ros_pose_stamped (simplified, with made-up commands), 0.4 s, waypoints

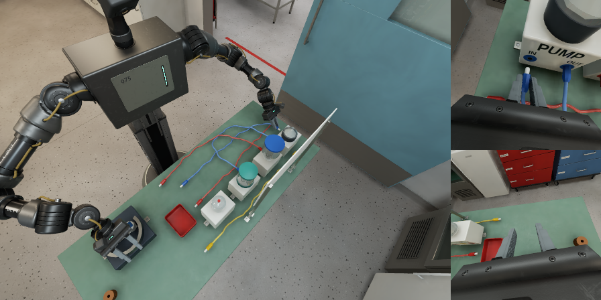R 546 -364 239, 72 17 -67, 23 -97 0, 40. L 410 596 50, 63 7 -77, 11 -99 0, 16. Base. Camera 767 -183 1077, -35 36 -87, 64 77 6
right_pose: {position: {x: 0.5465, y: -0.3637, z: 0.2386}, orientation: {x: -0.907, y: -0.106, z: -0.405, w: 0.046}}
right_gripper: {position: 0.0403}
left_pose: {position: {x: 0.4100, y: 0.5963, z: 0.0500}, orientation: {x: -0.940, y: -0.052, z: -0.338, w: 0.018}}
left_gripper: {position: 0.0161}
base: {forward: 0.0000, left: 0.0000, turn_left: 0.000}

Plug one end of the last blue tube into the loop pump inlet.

right_pose: {position: {x: 0.5459, y: -0.3641, z: 0.2385}, orientation: {x: -0.907, y: -0.106, z: -0.405, w: 0.047}}
left_pose: {position: {x: 0.4135, y: 0.5959, z: 0.0487}, orientation: {x: -0.940, y: -0.053, z: -0.338, w: 0.018}}
left_gripper: {position: 0.0004}
